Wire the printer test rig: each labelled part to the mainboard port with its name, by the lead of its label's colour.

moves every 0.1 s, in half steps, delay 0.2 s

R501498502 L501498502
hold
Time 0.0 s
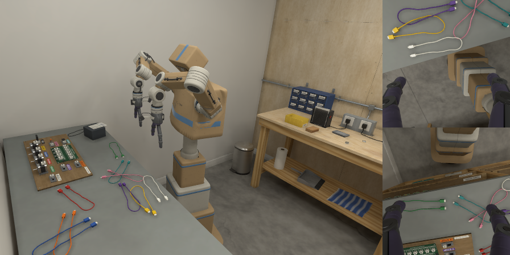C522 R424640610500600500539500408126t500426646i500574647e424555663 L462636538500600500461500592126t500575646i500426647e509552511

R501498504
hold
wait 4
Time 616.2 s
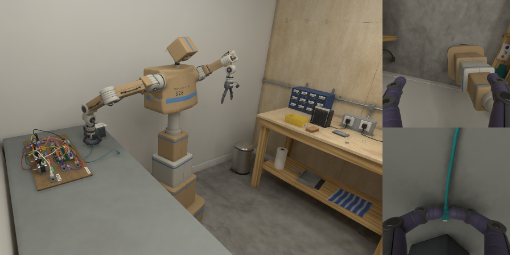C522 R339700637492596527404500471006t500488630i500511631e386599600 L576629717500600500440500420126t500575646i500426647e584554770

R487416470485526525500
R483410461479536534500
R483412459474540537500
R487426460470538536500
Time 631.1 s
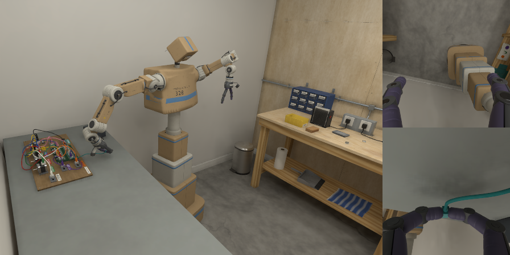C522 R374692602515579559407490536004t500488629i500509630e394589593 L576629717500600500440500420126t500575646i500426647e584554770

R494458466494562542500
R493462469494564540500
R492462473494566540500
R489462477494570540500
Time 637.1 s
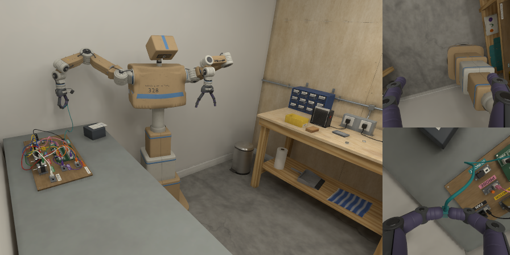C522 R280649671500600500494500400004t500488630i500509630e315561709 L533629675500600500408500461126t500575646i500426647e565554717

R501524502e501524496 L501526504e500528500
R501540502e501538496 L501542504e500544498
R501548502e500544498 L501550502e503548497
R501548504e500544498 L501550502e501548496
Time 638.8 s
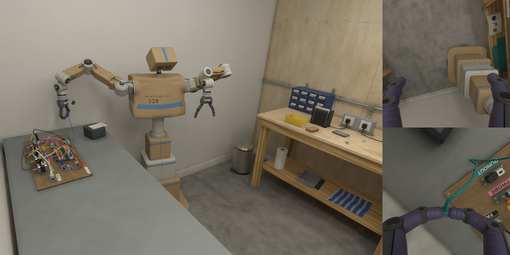C522 R280669670502600499492499400004t500488630i500509630e315580706 L533649675500600500408500461126t500575646i500426647e566574716

R515500456485534478500
R520498460482538475500
R521498464480540472500
R521498466478538472500
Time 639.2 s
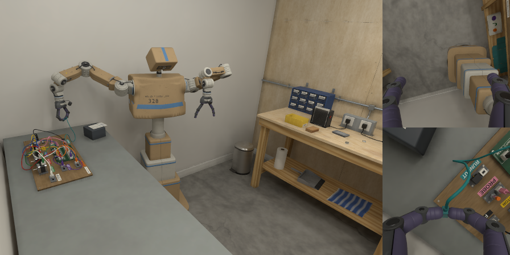C522 R282670661514599490471495404004t500488630i500509630e312585703 L533649675500600500408500461126t500575646i500426647e566574716

R519498464477536469500
R517498463479534470500
R516498461479532468500
R514500458477530468500
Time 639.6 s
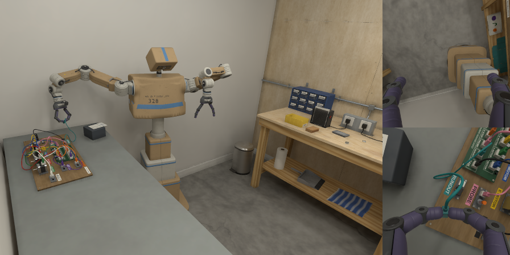C522 R287670652529591470445490417004t500488630i500509630e310593706 L533649675500600500408500461126t500575646i500426647e566574716

R511506455475528467500
R512516453477526468500
R511534455479522470500
R511550464483516475500
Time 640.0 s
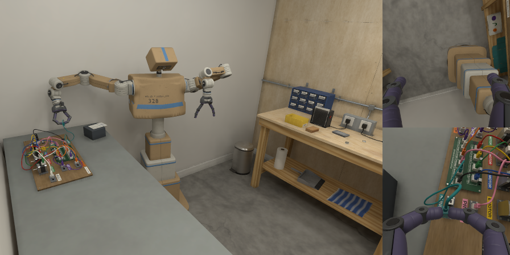C522 R290671642540576449427494432004t500488630i500509630e309605706 L533649675500600500408500461126t500575646i500426647e566574716

R508558475490510483500
R505558487494506492500
R503546497497504497500
R500528502
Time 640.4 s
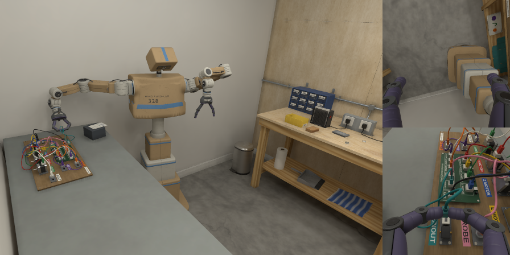C522 R292681635546563438420500441004t500488630i500509630e308617703 L533649675500600500408500461126t500575646i500426647e566574716

R501510504
hold
hold
hold
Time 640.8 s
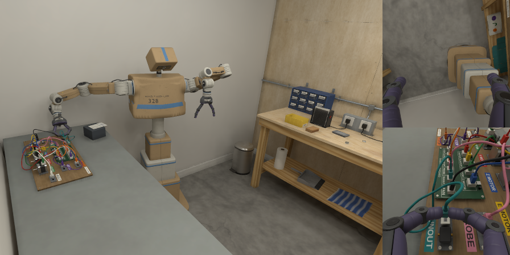C522 R292687634546562436419500442004t500488630i500509630e308620702 L533649675500600500408500461126t500575646i500426647e566574717

R498510501501500502500
R498522501501498502500
R500520502
R500510502
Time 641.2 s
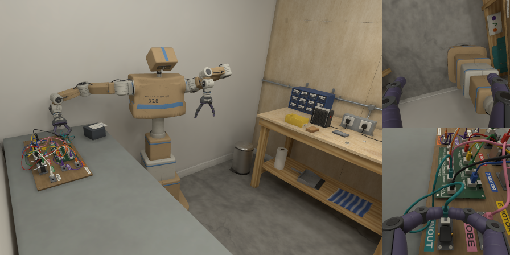C522 R291689634545563437419500442004t500488630i500509630e308621700 L533649675500600500408500461126t500575646i500426647e566574716

R500504502
R501502502
R501502502
R501502502
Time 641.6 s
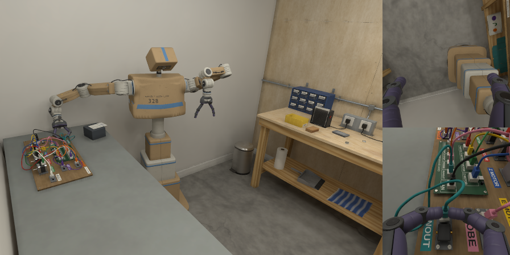C522 R291692634546563437419500441004t500488630i500509630e308622699 L533649675500600500408500461126t500575646i500426647e566574716

R501502502
R501504502
R501504502502500500500
R501506502503500503500
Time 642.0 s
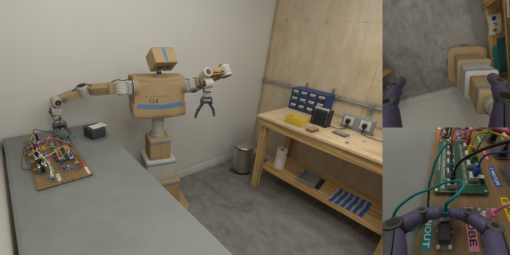C522 R291692634546563437419499441004t500488630i500509630e308622699 L533649675500600500408500461126t500575646i500426647e566574716

R501508502503500503500
R501508502503500503500
R501508502505500503500
R501510502
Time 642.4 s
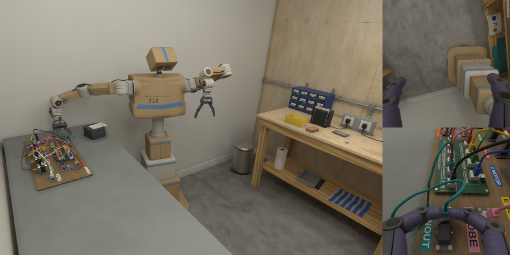C522 R291693634545565438419499441004t500488630i500509630e308622699 L533649675500600500408500461126t500575646i500426647e566574716

R501512502505502503500
R501510502
R501510502505500503500
R501512502
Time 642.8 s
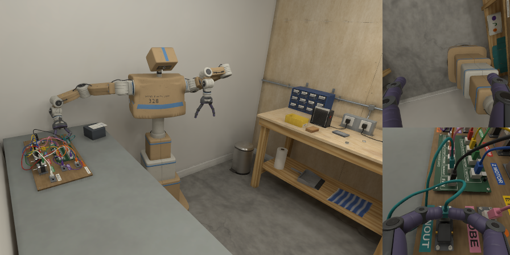C522 R292694634543567440419499441004t500488629i500509630e308622700 L533649675500600500408500461126t500575646i500426647e566574716

R502514500505500503500
R502516500t500516489i500476482
R502516500504500501500
hold
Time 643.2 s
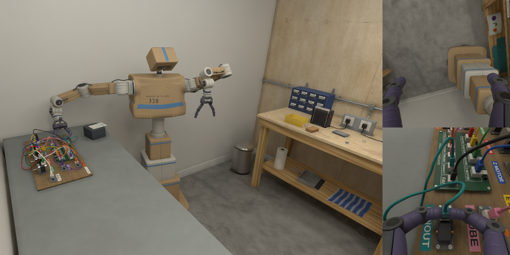C522 R292694634542570442419499441005t500488629i500509630e308622699 L533649675500600500408500461126t500575646i500426647e566574716

hold
R501506502t500512493i500481488
R501500502t500504498i500492497
Rt500499500i500501500
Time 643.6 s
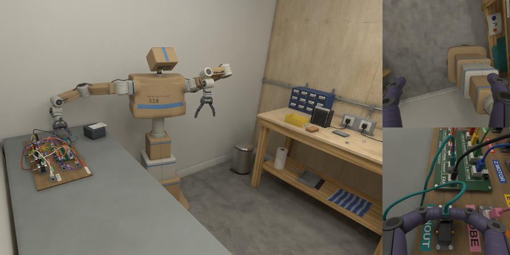C522 R292695634542570442420499441005t500488629i500510629e308622699 L533649675500600500408500461126t500575646i500426647e566574716

R501498502t500497500i500503500
R498496508t500495500i500505500
R493490513t500490501i500511500
R489482520t500493501i500509501
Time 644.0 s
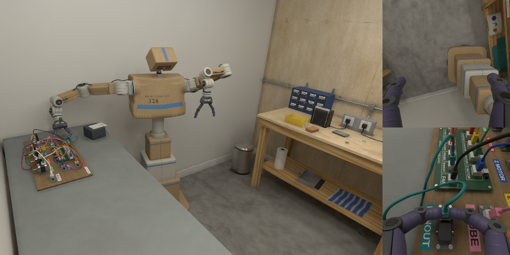C522 R292695634542571443419500441009t500486629i500512629e308621700 L533649675500600500408500461126t500575646i500426647e566574716

R488476524t500497501i500506501
R491480518
hold
hold
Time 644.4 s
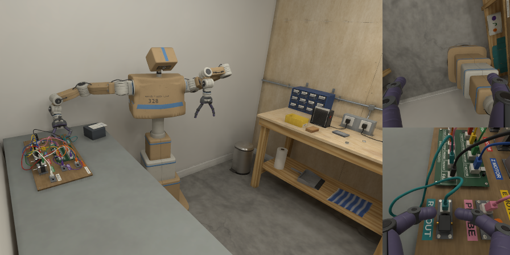C522 R289692638542571443419500441025t500479630i500520630e308618700 L533649675500600500408500461126t500575646i500426647e566574716

hold
R501488504
R498474508
R494450507498502500500
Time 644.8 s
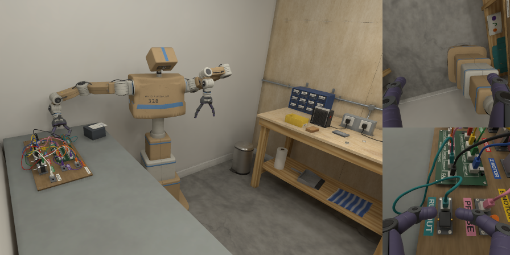C522 R289691638542570443419500441025t500479630i500520630e308618700 L533649675500600500408500461126t500575646i500426647e566574716

R493426504496502499500
R490406500498502500500
R489394493500502500500
R490386489505498505500e503420488
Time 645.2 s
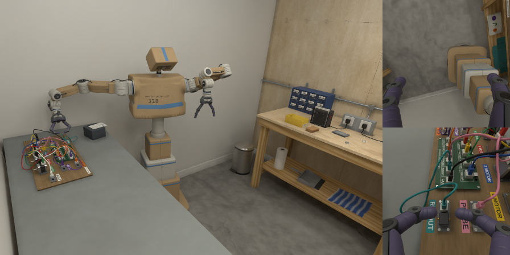C522 R287680639541570441419499442025t500479630i500520630e308611703 L533649675500600500408500461126t500575646i500426647e566574716

R494388490510494511500e511404482
R502398492516494512500e514410479
R510416494516498510500e517426482
R511440499511500505500e515448489
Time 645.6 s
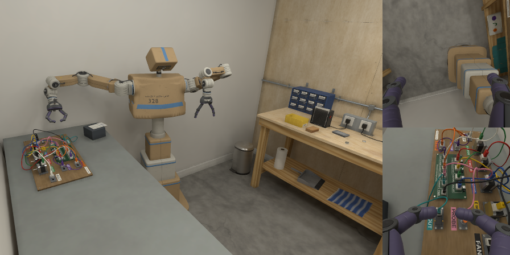C522 R285658637538575446420498440025t500479630i500520630e309593700 L533649675500600500408500461126t500575646i500426647e566574716

R508464502508502502500e510468492
R503482503e505486497
hold
hold
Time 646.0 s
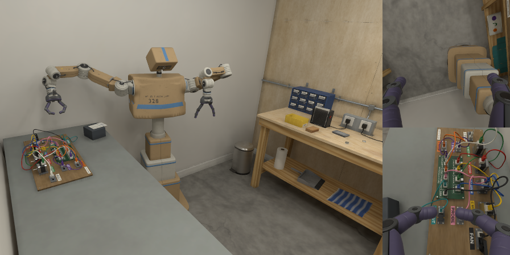C522 R286647636534581453420500441025t500479630i500520630e312585698 L533649675500600500408500461126t500575646i500426647e566574716

hold
hold
hold
hold
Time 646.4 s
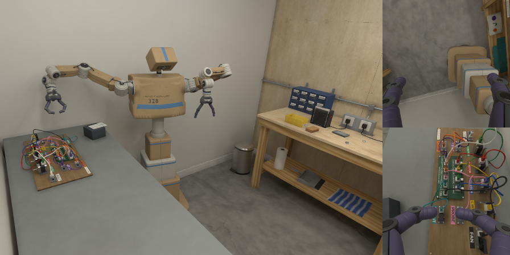C522 R286647636535581453419500441025t500479630i500520630e312585698 L533649675500600500408500461126t500575646i500426647e566574716

hold
hold
hold
hold
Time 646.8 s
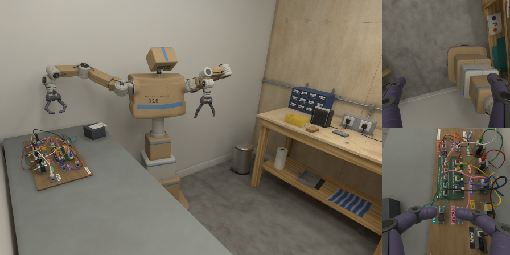C522 R286647636535581453419500441025t500479630i500520630e312585698 L533649675500600500408500461126t500575646i500426647e566574716

done
